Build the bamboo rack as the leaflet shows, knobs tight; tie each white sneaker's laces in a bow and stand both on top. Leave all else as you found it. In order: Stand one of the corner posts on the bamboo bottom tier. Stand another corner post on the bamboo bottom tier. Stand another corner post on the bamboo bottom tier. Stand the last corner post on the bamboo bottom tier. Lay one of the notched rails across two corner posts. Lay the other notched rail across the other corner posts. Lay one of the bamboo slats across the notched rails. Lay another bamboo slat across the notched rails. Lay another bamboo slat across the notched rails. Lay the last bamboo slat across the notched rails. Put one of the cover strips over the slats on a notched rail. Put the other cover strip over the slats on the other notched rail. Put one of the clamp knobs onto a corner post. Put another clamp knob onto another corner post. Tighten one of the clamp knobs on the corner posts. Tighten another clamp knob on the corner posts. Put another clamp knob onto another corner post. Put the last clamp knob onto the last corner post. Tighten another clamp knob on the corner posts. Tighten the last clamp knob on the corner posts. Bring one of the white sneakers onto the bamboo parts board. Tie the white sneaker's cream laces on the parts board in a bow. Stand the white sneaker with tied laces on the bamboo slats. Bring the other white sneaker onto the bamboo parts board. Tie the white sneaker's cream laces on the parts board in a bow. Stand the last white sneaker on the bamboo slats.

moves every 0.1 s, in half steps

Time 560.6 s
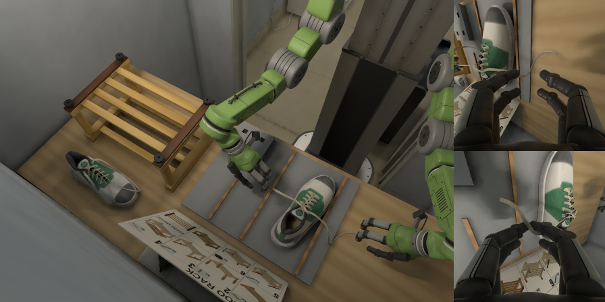C561 R513726349544585470570447453000t518495645i518507644m482525647r482476647e536685425 L585726307456585529571553453033t518524647i518476647m482477646r482523646e632688362

hold
Lm500499500
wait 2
L489502506512484498500
L479504511526468493500
L474506511532460492500
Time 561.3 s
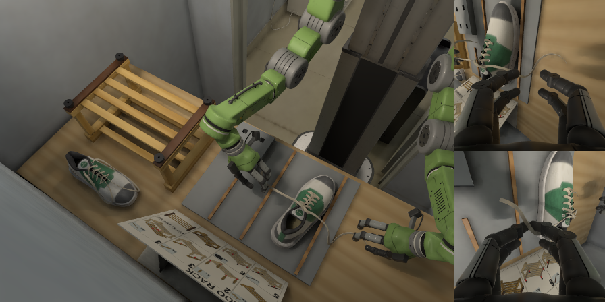C561 R513726349544585470570447453000t518495645i518507644m482525647r482476647e536685425 L583727308454583532577555466033t518524647i518476646m482476646r482524647e631687362

L474506511533458494500
L473506514533458494500
L473506514534458492500
L475504513534460492500
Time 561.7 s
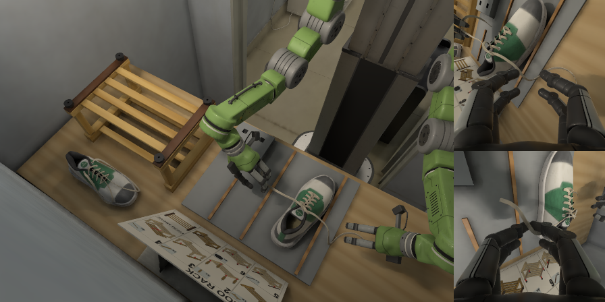C561 R513726349544585470570447453000t518495645i518507644m482525647r482476647e536685425 L577728310449577537584553505033t518524647i518476647m482476646r482524647e630685361

L474504511534462492500
L473506514537462492500
L473506514538462491500
L473506514537464490500
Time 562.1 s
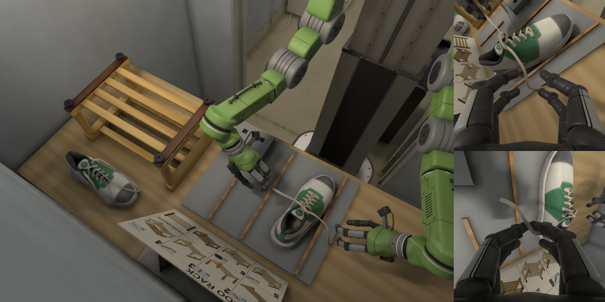C561 R513726349544585470570447453000t518495645i518507644m482525647r482476647e536685425 L572729313444571541582543537033t518524647i518476646m482476646r482524647e629684361

R503498501 L472510515533466490500
Re499502498 L471518517524474494500e495496503
L472526519514484497500
L474528520
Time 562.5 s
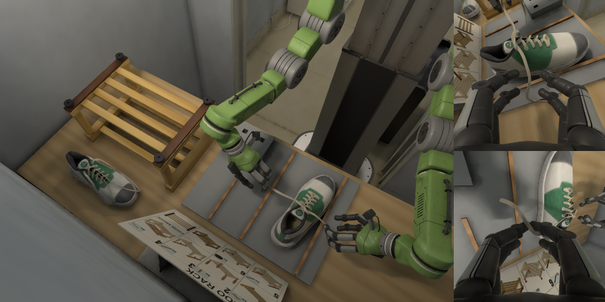C561 R513726349544585470570447453000t518495645i518507644m482525647r482476647e536685425 L565733316439566544573526563033t518524647i518476646m482476646r482524647e628683361

L476528519
L478526518500500500500
L480524517
L488514511
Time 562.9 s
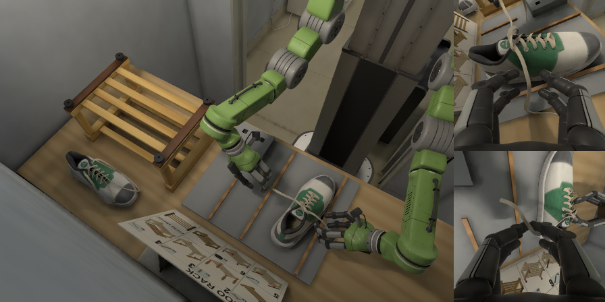C561 R513726349544585470570447453000t518495645i518507644m482525647r482476647e536685425 L560738319439566544573525563033t518524647i518476646m482476646r482524647e627686363

hold
hold
hold
Lm500509501r500491501
hold
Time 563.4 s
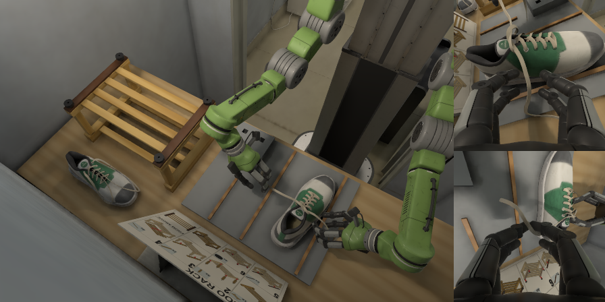C561 R513726349544585470570447453000t518495645i518507644m482525647r482476647e536685425 L559739320439566544573526563033t518524647i518476646m482477647r482523647e627686363

Lm500510500r500490500
Lm500512498r500488498
Lm500510498r500490498
hold
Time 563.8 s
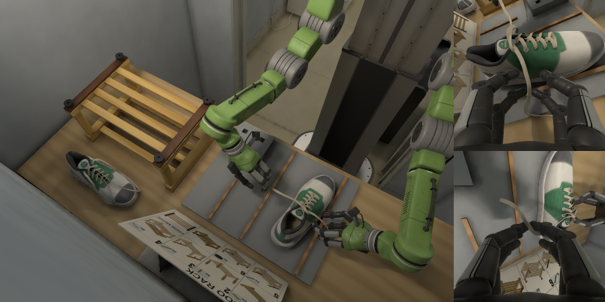C561 R513726349545585470570447453000t518495645i518507644m482525647r482476647e536685425 L559739320439566544573526563033t518524647i518476647m482491646r482510646e627686363

hold
hold
hold
R501498502493488504500e497512499 L508492498498498496500e502510504
R501496502483478506500 L515486494495496491500e503506505
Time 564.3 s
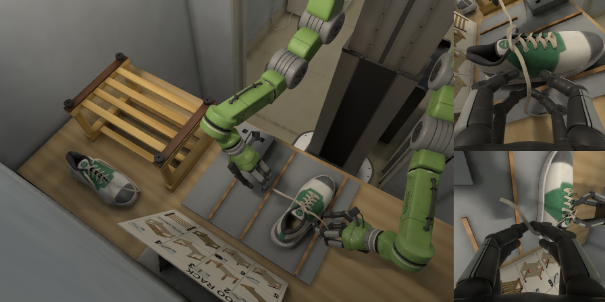C561 R513726349545585470571447454000t518495645i518507644m482525647r482476647e536686425 L559739320439566544573525563032t518524647i518476646m482493646r482507646e627687363

R503494501479472504500 L518482491493496490500e503498505
R503492501479470504500 L518480491493496490500e501490502
R501496502480472506500 L518484491494496488500e500490500
R501496502479472507500 L518484491495496487500
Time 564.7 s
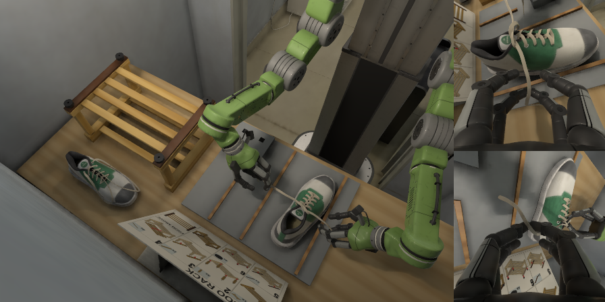C561 R513725349548582468581445481000t518495645i518507644m482525647r482476647e535688425 L563736317443573538573523565032t518524647i518476646m482493646r482507646e628686365

R503494501479472504500 L518484491494496488500
R503494501480472506500 L520484490494496488500
R502496504480472508500 L520484490495496487500
R498496505480472510500 L518484491495496487500
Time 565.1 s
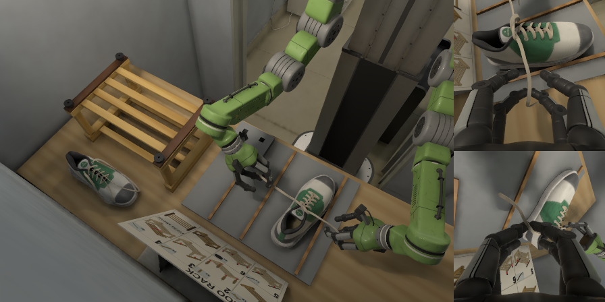C561 R514724349551579466585448506000t518495645i518507644m482525647r482476647e534689425 L567733315449579533573519566032t518524647i518476646m482493646r482507646e628684366

R498496505482472509500 L518486491494496485500
R498496505481472512500 L518486491493494486500
R499496507481472512500 L520486490494494485500
R497496508481472512500 L520486490494494485500
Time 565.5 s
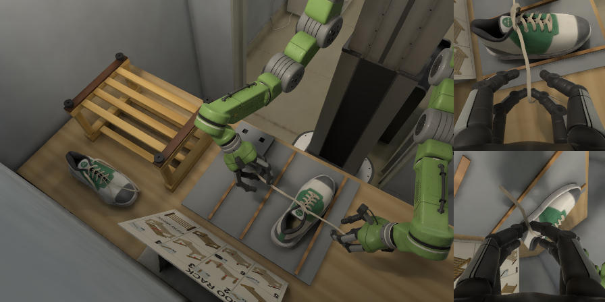C561 R513724350551579466586456528000t518495645i518507644m482525647r482476647e534690426 L571731312455585528572515568032t518524647i518476646m482493646r482507646e628682366

R497496506483472511500 L520486490494494483500
R497498506484472513500 L518488491494494485500
R494500510486474516500 L518490491495494487500
R492500511490474521500 L520492490495494487500
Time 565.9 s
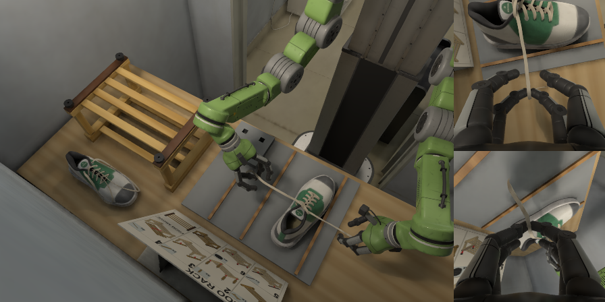C561 R512723351550580467580471552000t518495645i518507644m482525647r482476647e534691426 L575728309465591522570509571032t518524647i518476646m482493646r482507646e627680366

R490500512494474523500 L521492489496494488500
R489502513497476524500 L520490487496494488500
R489504513499476525500 L520492487496494488500
R489504513499478525500 L519494488495494491500
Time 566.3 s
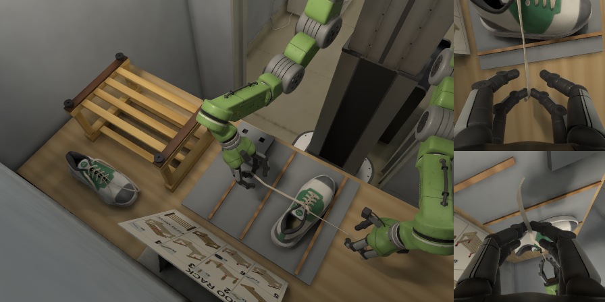C561 R509724354541587473573486566000t518495645i518507644m482525647r482476647e534691425 L579727306472594518567505574032t518524647i518476647m482493646r482507646e627678365

R493502508499486516500 L512496494497496495500
L506498499
hold
hold
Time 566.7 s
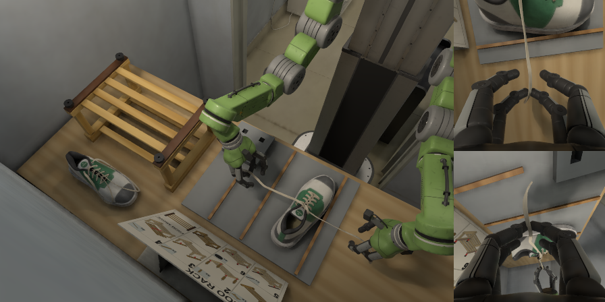C561 R508725355536590476570491571000t518495645i518507644m482525647r482476647e535692425 L581727305474595517566505575032t518524647i518476646m482493646r482507646e627678365

hold
hold
hold
hold
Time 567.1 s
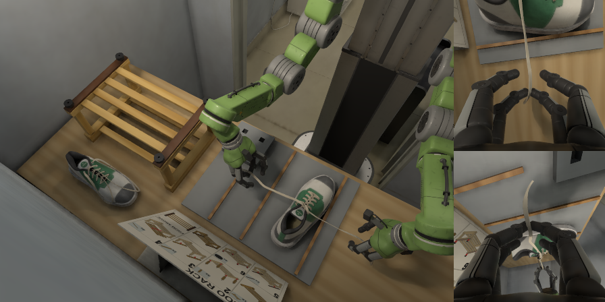C561 R508725355537590476570491571000t518495645i518507644m482525647r482476647e535692425 L581727305474595517566505575032t518524647i518476646m482493646r482507646e627678365

hold
hold
hold
hold
